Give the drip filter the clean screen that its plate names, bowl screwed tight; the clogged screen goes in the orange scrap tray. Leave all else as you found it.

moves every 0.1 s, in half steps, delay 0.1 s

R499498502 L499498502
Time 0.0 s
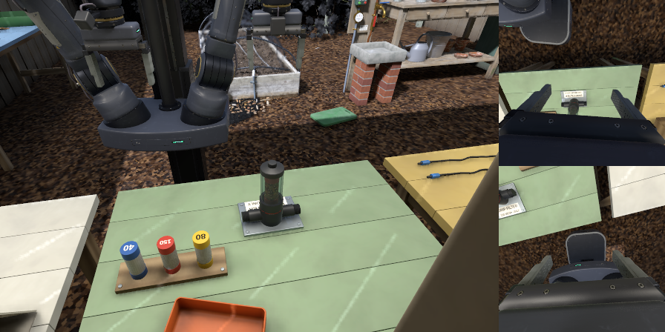C536 R425564414500600500400500496110e358508455 L514563436500600500600500504110e492504511

B502503505
B506511518
B512522535
B517533549
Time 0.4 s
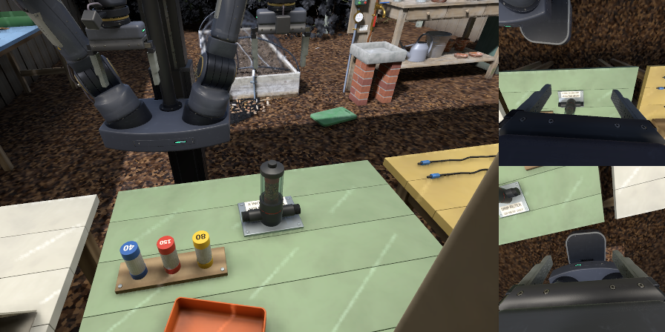C536 R434564413500600500400500491110e366508450 L522562439500600500600500509110e496504512

L504502500 B520540559
R503500502 B521542565
B520541564
B518538558
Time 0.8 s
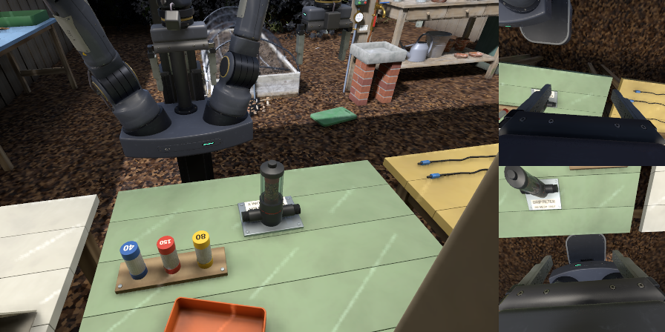C536 R467564410500600500403500474110e389508437 L549563450500600500597500526110e509504518

B516532549
B511521533
B506511518
hold
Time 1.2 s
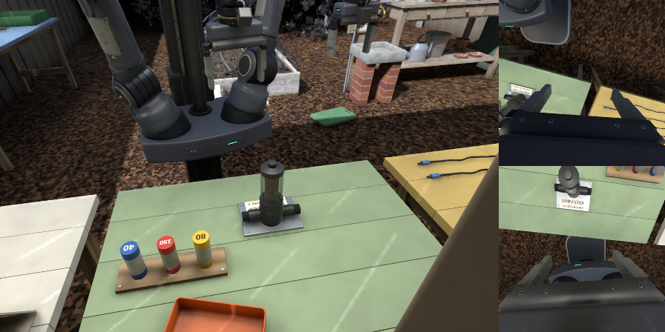C536 R492564412500600500408500462110e415508428 L569563463499600500592501538110e521504526

hold
hold
hold
hold
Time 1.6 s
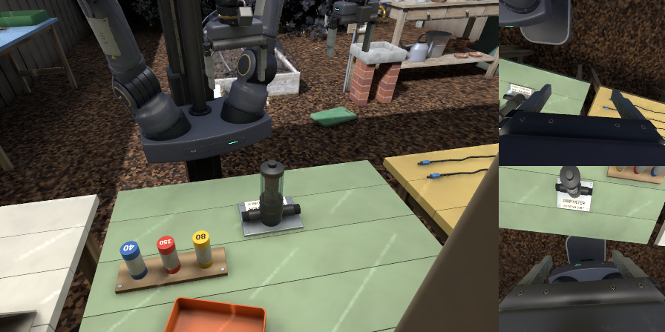C536 R492564412500600500408500462110e415508428 L568563463500600500592500538110e521504526

hold
hold
R480498494 L484504483500536500470
R459500486 L469512458500570500500
R440500477 L452518435500584500500
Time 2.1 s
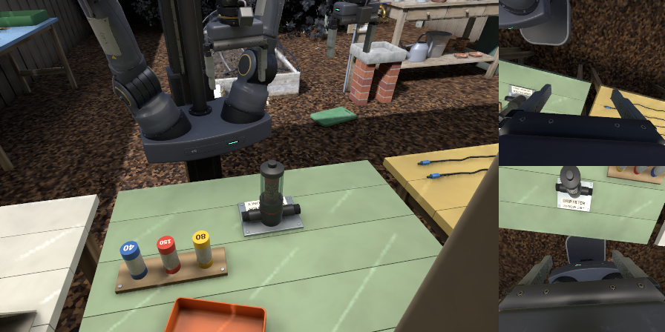C536 R489564411500600500408500462110e411507429 L566564460500600500598500521110e523504524

R426498471 L444522421500584500500
R419498469 L442526415500580500500
R416498469 L437526413497582500500
R419498469 L437526413497582500500
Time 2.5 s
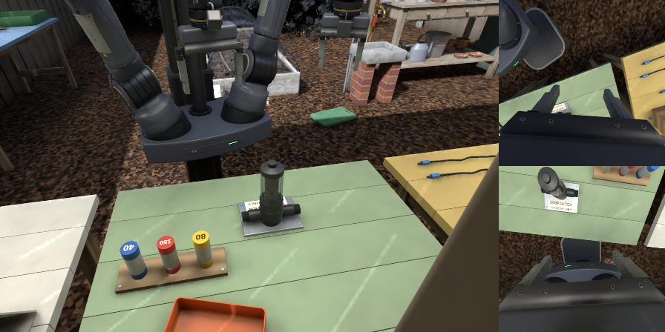C536 R473564405500600500408500462110e399505435 L554569442500600501591501458080e530504514

R429498474 L440526413500580500500
R445500480 L440526411500582500500
R464500488 L439526412499584501500
R482498495 L439526415499582501500
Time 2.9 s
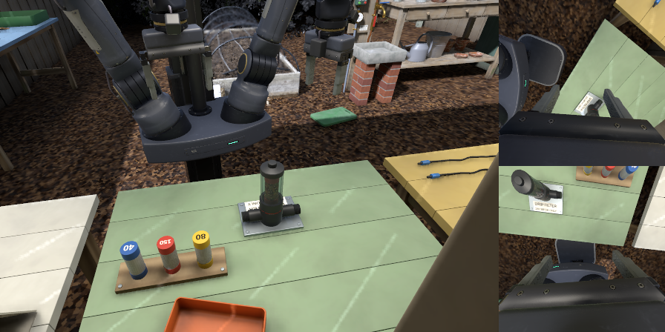C536 R460564399500600500408500462110e392505440 L541575423500600501549501413080e535506497

L440528413497582500500
R499498501 L442526415497582500500
L440526413500582500500
L440526413500582500500
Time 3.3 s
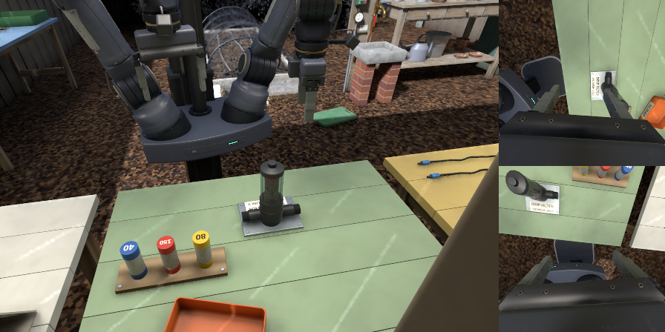C536 R458564399500600500408500462110e392505440 L528582403500600501487501401080e538511477

L442526415499582501500
L443526416497582500500
L447524421497582500500
L459518442499580501500
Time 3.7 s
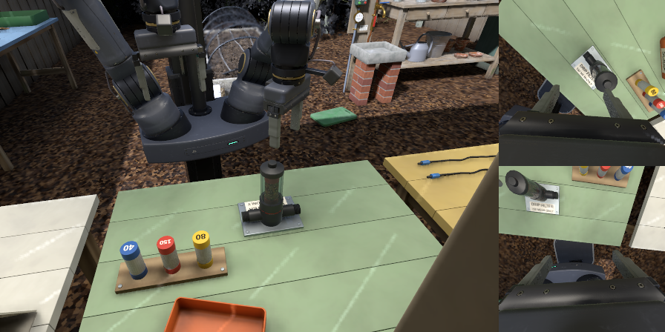C536 R458564399500600500408500462110e392505440 L515588384500600501431501427080e535521457

L471512461499576501500
L488504481499548499500
hold
hold
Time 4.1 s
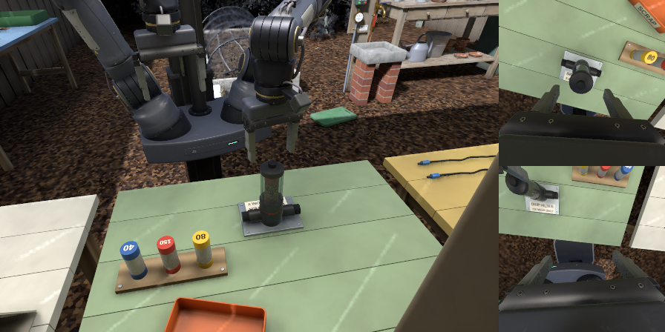C536 R458564399500600500408500462110e392505440 L510590376501600500407501464080e534525450

L500498503
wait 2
L500498503
R500498503 L501498504
hold
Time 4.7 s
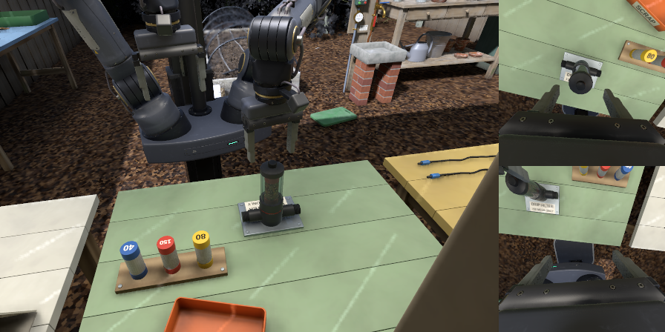C536 R458564399500600500408500462110e392505440 L510590377501600500407501464080e534525451

L500498503
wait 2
L500516503500512500486
L501534501500522500500
L501552501499526501500
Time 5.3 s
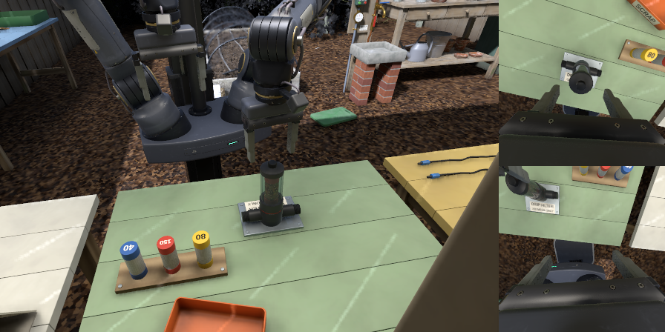C536 R458564399500600500408500462110e392505440 L510593377501600500405501470080e535526450

L501560501499526501500
L503558503500526500500
L500548503500526500500
L500534503500526500500
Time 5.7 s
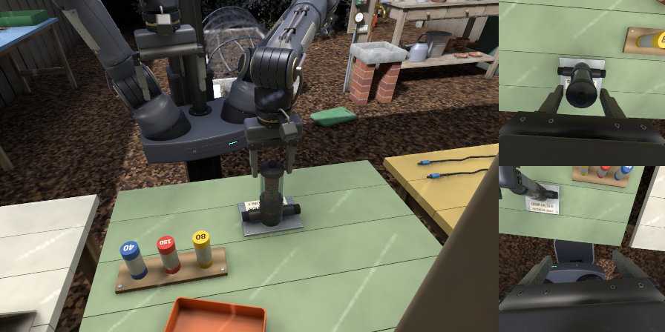C536 R458564399500600500408500462110e392505440 L510605377500600500401500489066e538530448

L499524501500524500500
L499512501500514500500
L500504503
hold
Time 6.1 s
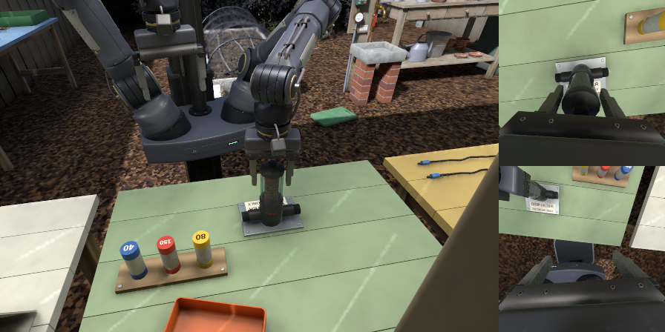C536 R458564399500600500408500462110e392505440 L510610377500600500400500503066e539532447

hold
L501498501500500500460
L500498500500500500460
L499498501500500500460
hold
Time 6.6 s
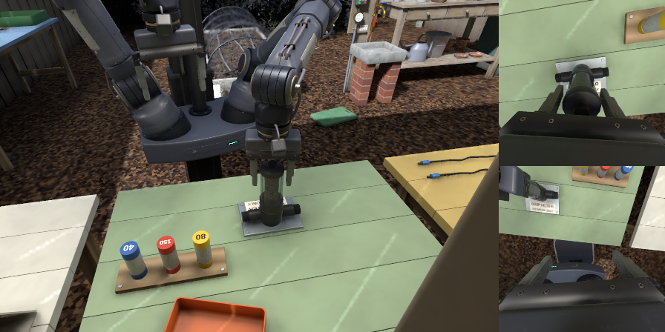C536 R458564399500600500408500462110e392505440 L510610377500600500400500503058e539532447

L497498503499500501460
L497498503499500501490
L497498503500492500490
L497498503500454500490
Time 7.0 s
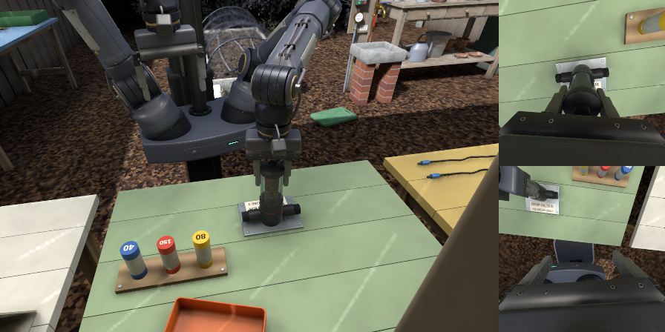C536 R458564399500600500408500462110e392505440 L510610377500600500400500502052e539532447

L497498503500414500500
L497498503500392500500
L497498503500388500500
L498498504500388500500
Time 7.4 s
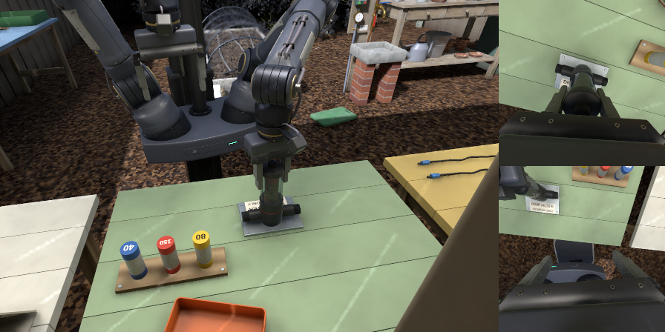C536 R458564399500600500408500462110e392505440 L510610377500600500418500443052e535528447

L498498504500390500500
L498498504500390500500
L498498504500392500500
L498498504500390500500
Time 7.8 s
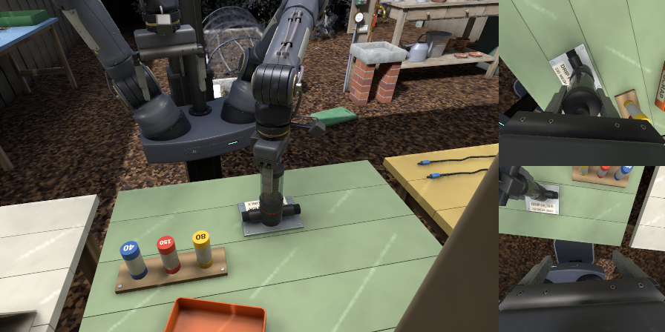C536 R458564399500600500408500462110e392505440 L510610376500600500487500401052e530525448

L498498504499390499500
L498498504499390499500
L498498504500392500500
L498498504500392500500
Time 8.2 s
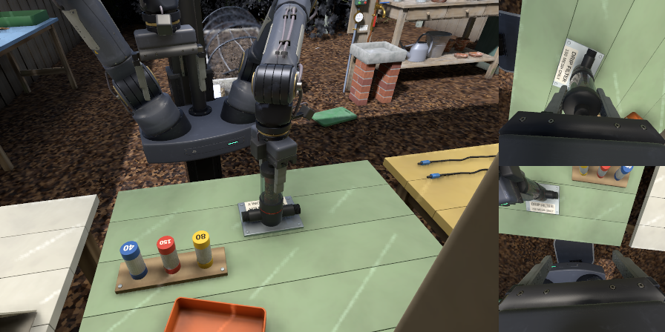C536 R458564399500600500408500462110e392505440 L510610376500600500563500423052e524522449

L498498504500390500500
L498498504500390500500
L498498504501392499500
L498498504501390499500
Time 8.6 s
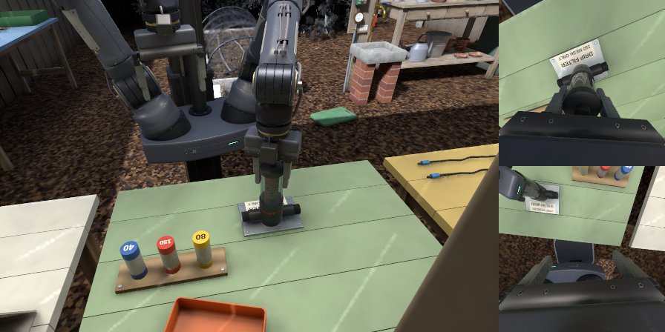C536 R458564399500600500408500462110e392505440 L510609376500600500600500493052e518521449

L498498504500390500500
L497498506500390500500
L497498506500392500500
L497498506500390500500
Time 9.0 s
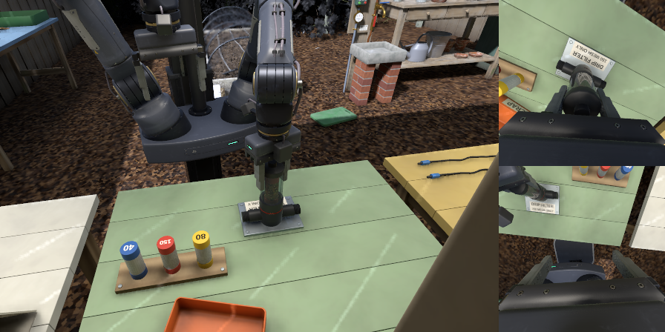C536 R458564399500600500408500462110e392505440 L511609376500600500573500569052e511519449

L497498506501390499500
L497498506501392499500
L497498506501392499500
L497498506500392500500
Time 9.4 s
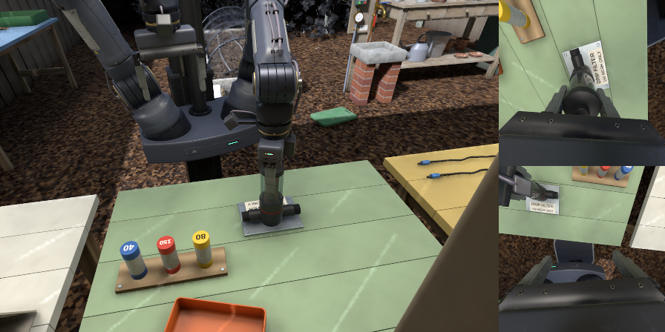C536 R458564399500600500408500462110e392505440 L511609376500600500499500600052e504519448

L497498506500390500500
L497498506501390499500
L497498503501390499500
L497498503500392500500
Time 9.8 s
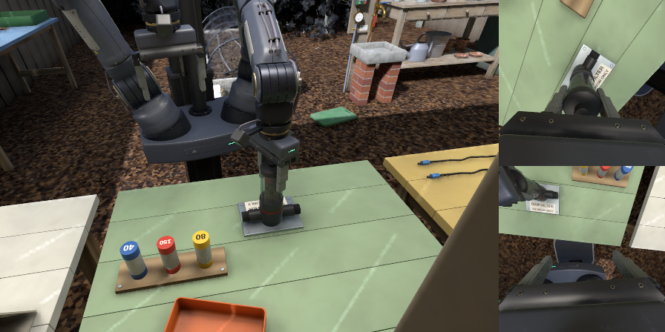C536 R458564399500600500408500462110e392505440 L511609376500600500426500567052e496520448

L497498503500394500500
L497498503500408500500
L497498503500428500500
L497498503500460500500
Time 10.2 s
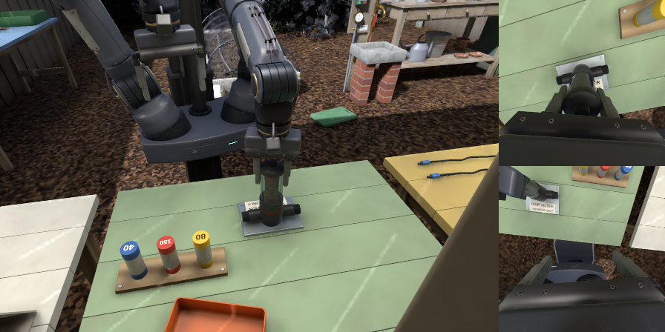C536 R458564399500600500408500462110e392505440 L511609377500600500400500500052e490522447

hold
hold
L500498503500500500500
hold
hold
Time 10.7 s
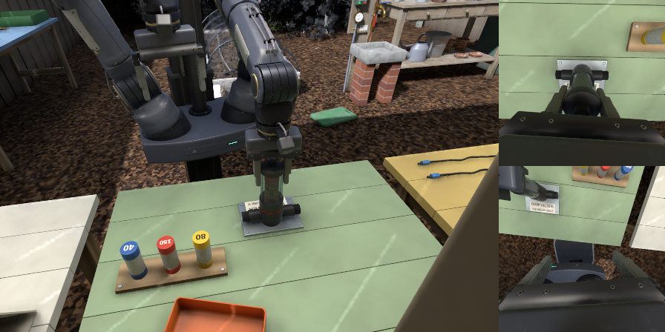C536 R458564399500600500408500462110e392505440 L510609377500600500401500488052e489522447

hold
L500498503500500500500
hold
hold
hold
L500498503500500500511
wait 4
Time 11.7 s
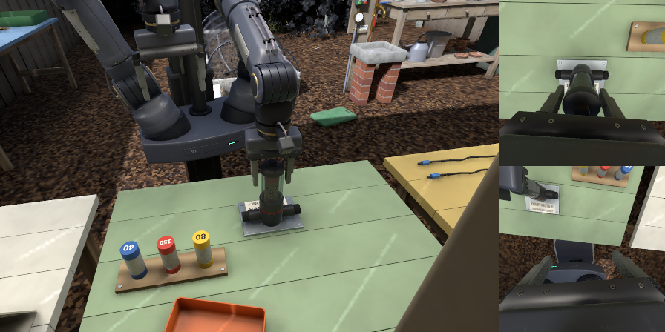C536 R458564399500600500408500462110e392505440 L510609377500600500401500488063e489522447

L501500501500530500500
L500500503500574500500
L497498503500598500500
L500496503500604500500
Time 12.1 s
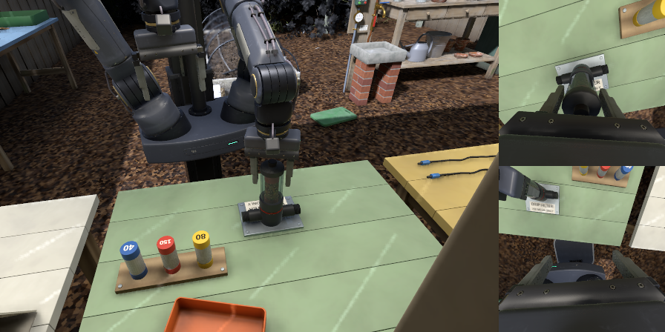C536 R458564399500600500408500462110e392505440 L510609377500600500406500533063e494521447

L500498503500606500500
L501498501501606501500
L500498503501606501500
L501498501499606501500
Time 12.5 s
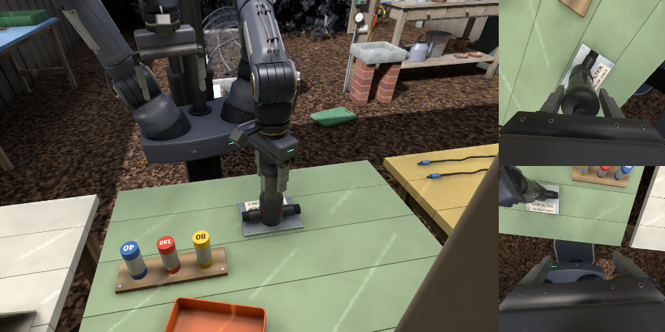C536 R458564399500600500408500462110e392505440 L510609377500600501449500586063e499520448

L500500503499606501500
L500498503500604500500
L500498503500604500500
L499498501500604500500
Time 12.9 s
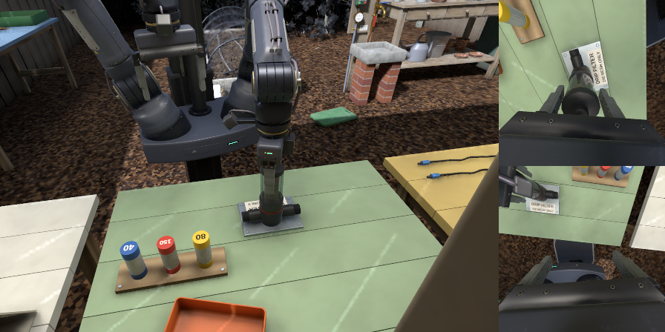C536 R458564399500600500408500462110e392505440 L510609377500600500536500593063e509519449

L501500501500606500500
L501498501500606500500
L500498503500604500500
L499498501500604500500
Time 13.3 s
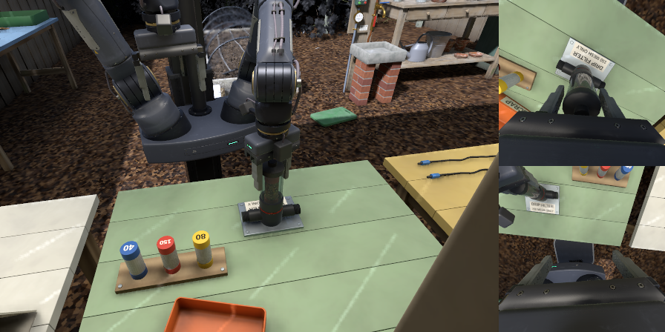C536 R458564399500600500408500462110e392505440 L510609377500600500592500539063e515520449

L500500503500606500500
L501500501500606500500
L500498503500606500500
L499498501500606500500
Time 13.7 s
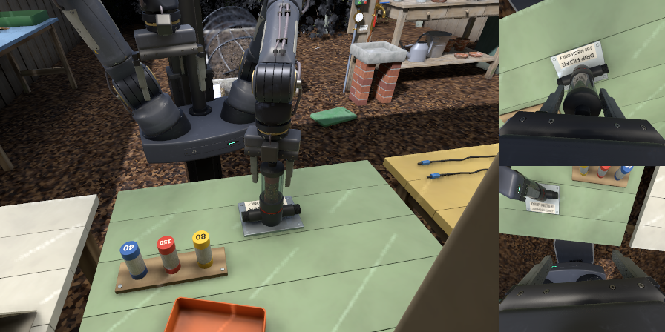C536 R458564399500600500408500462110e392505440 L510609377500600500592500460063e522521449

L500498503500606500500
L500500503500604500500
L499500501500606500500
L499498501500604500500
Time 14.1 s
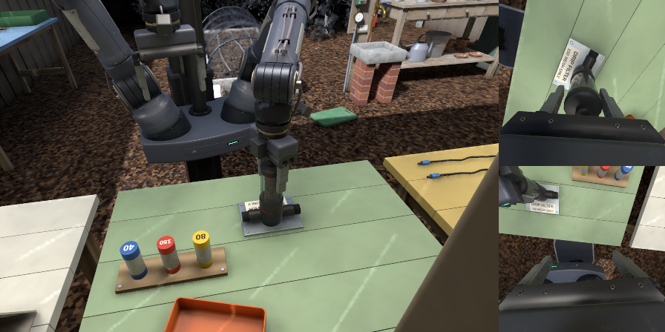C536 R458564399500600500408500462110e392505440 L510609377500600500544500410063e526523449

L501498501500606500500
L501500501500608500500
L500500503500604500500
L500498503500604500500
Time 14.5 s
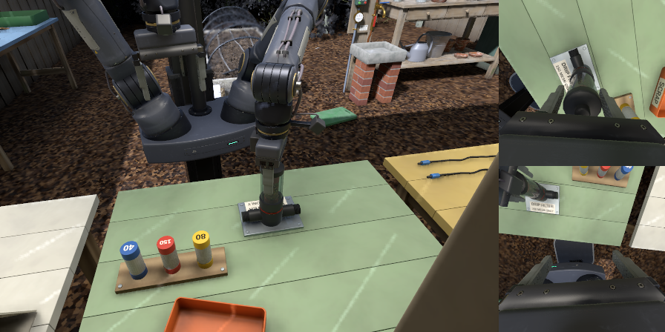C536 R458564399500600500408500462110e392505440 L510609377500600500457500410063e533527448

L500498503500604500500
L499498501500606500500
L499500501500606500500
L501500501499604501500
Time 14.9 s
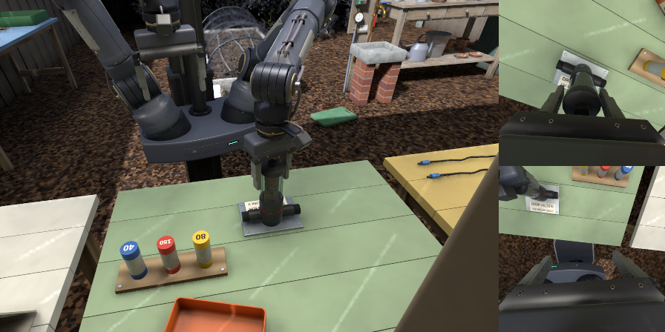C536 R458564399500600500408500462110e392505440 L510609377500600500409500458063e536529448

L500498503500578500500
L500498503500536500500
L499498501500508500500
hold
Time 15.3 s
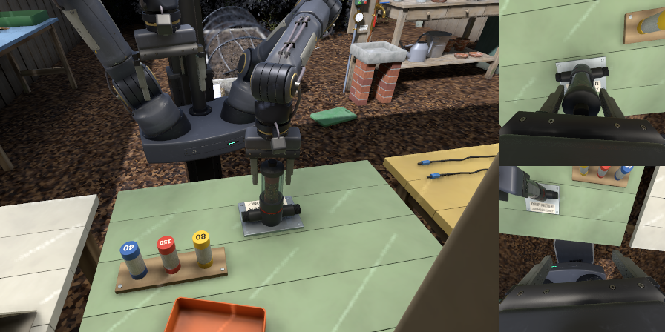C536 R458564399500600500408500462110e392505440 L510609377500600500400500503063e539532447

hold
hold
L500500503500500500460
L501500501500500500460
L501498501500500500460
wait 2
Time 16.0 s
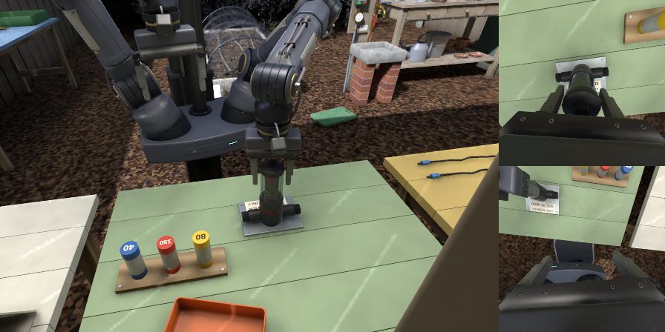C536 R458564399500600500408500462110e392505440 L510609377500600500400500503058e539532447

L499498501500500500460
L497498503500490500490
L497498503499450501490
L499498501500410500490
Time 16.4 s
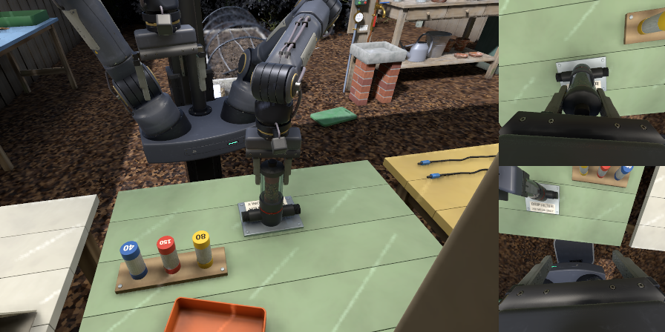C536 R458564399500600500408500462110e392505440 L510609377500600500400500496052e538531447

L499498501500392500500
L499498501500392500500
L500498503500390500500
L500498503500390500500
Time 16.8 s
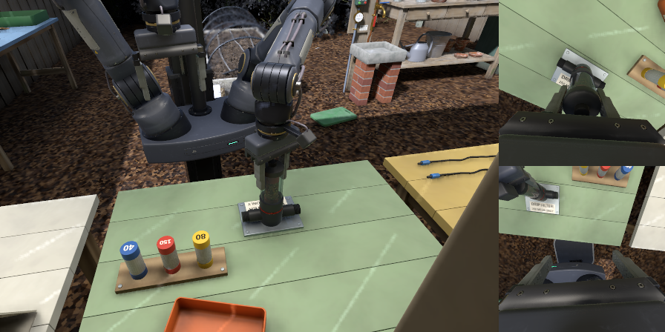C536 R458564399500600500408500462110e392505440 L510609377500600500426500433052e535528448

L500498503499394499500
L500498503499392499500
L500498503500392500500
L500498503500390500500
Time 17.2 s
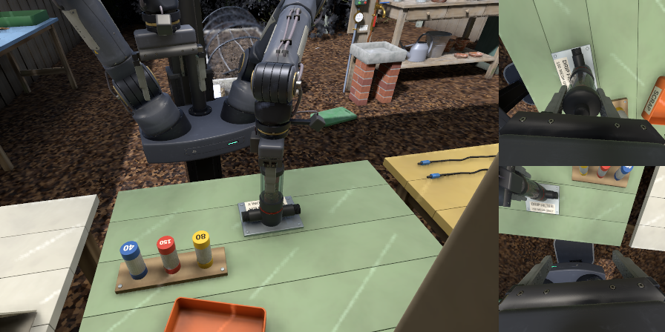C536 R458564399500600500408500462110e392505440 L510609376500600500509500400052e528524448

L501498504500392500500
L500498506500392500500
L500498506500390500500
L500498506501392499500
